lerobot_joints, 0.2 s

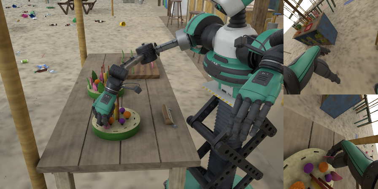R joints 70 30 -69 86 49 -70 7, 587 -85 46, 3 -30 -95, 75 64 -17, 2, tips 15 37 124, 24 54 126, 6 55 125, -10 42 59, -22 41 54. L joints 83 113 -51 136 86 -79 47, 349 401 281, -1 0 -100, -94 -34 0, 96, tips 15 12 123, 21 -106 124, 4 -106 125, -13 -107 122, -28 -104 102. Torso joints 258. Base. Camera 779 764 612, -35 -82 -45, -92 39 0
{"right_j1.pos": 69.6, "right_j2.pos": 29.8, "right_j3.pos": -68.9, "right_j4.pos": 86.2, "right_j5.pos": 49.2, "right_j6.pos": -70.4, "right_j7.pos": 7.1, "right_grip.pos": 2, "right_thumb_x.pos": 14.8, "right_thumb_y.pos": 37.4, "right_thumb_z.pos": 124.2, "right_index_x.pos": 24.0, "right_index_y.pos": 54.3, "right_index_z.pos": 125.5, "right_middle_x.pos": 6.1, "right_middle_y.pos": 54.8, "right_middle_z.pos": 125.5, "right_ring_x.pos": -10.3, "right_ring_y.pos": 41.7, "right_ring_z.pos": 58.8, "right_little_x.pos": -21.7, "right_little_y.pos": 41.2, "right_little_z.pos": 53.6, "left_j1.pos": 82.9, "left_j2.pos": 113.3, "left_j3.pos": -51.5, "left_j4.pos": 136.0, "left_j5.pos": 86.0, "left_j6.pos": -78.5, "left_j7.pos": 46.8, "left_grip.pos": 100, "left_thumb_x.pos": 15.1, "left_thumb_y.pos": 12.0, "left_thumb_z.pos": 123.1, "left_index_x.pos": 21.1, "left_index_y.pos": -105.7, "left_index_z.pos": 124.2, "left_middle_x.pos": 4.0, "left_middle_y.pos": -106.2, "left_middle_z.pos": 125.3, "left_ring_x.pos": -12.5, "left_ring_y.pos": -106.9, "left_ring_z.pos": 121.5, "left_little_x.pos": -28.1, "left_little_y.pos": -104.4, "left_little_z.pos": 102.2, "t1.pos": 258.0, "forward.pos": 0.0, "left.pos": 0.0, "turn_left.pos": 0.0}

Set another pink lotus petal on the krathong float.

{"right_j1.pos": 69.7, "right_j2.pos": 29.8, "right_j3.pos": -68.8, "right_j4.pos": 86.3, "right_j5.pos": 49.3, "right_j6.pos": -70.6, "right_j7.pos": 7.0, "right_grip.pos": 1, "right_thumb_x.pos": 14.3, "right_thumb_y.pos": 36.8, "right_thumb_z.pos": 124.2, "right_index_x.pos": 24.0, "right_index_y.pos": 54.3, "right_index_z.pos": 125.5, "right_middle_x.pos": 6.0, "right_middle_y.pos": 54.8, "right_middle_z.pos": 125.4, "right_ring_x.pos": -10.5, "right_ring_y.pos": 42.0, "right_ring_z.pos": 58.6, "right_little_x.pos": -21.3, "right_little_y.pos": 41.2, "right_little_z.pos": 53.4, "left_j1.pos": 82.9, "left_j2.pos": 113.4, "left_j3.pos": -51.5, "left_j4.pos": 136.0, "left_j5.pos": 86.1, "left_j6.pos": -78.5, "left_j7.pos": 46.8, "left_grip.pos": 100, "left_thumb_x.pos": 15.1, "left_thumb_y.pos": 12.0, "left_thumb_z.pos": 123.1, "left_index_x.pos": 21.1, "left_index_y.pos": -105.7, "left_index_z.pos": 124.2, "left_middle_x.pos": 4.0, "left_middle_y.pos": -106.2, "left_middle_z.pos": 125.3, "left_ring_x.pos": -12.5, "left_ring_y.pos": -106.9, "left_ring_z.pos": 121.5, "left_little_x.pos": -28.1, "left_little_y.pos": -104.4, "left_little_z.pos": 102.2, "t1.pos": 258.0, "forward.pos": 0.0, "left.pos": 0.0, "turn_left.pos": 0.0}
